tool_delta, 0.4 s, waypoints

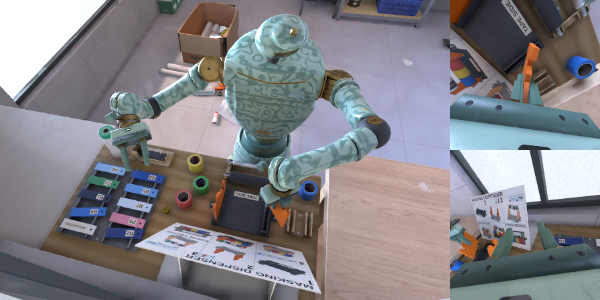R -288 689 430, 27 30 -92, -96 13 -24, 50. L 141 835 359, 0 100 0, 92 0 40, 8. Base. Camera 956, -3 82 57, 100 3 0

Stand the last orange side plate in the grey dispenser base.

R500501501 L506492504501501536492 B500500500
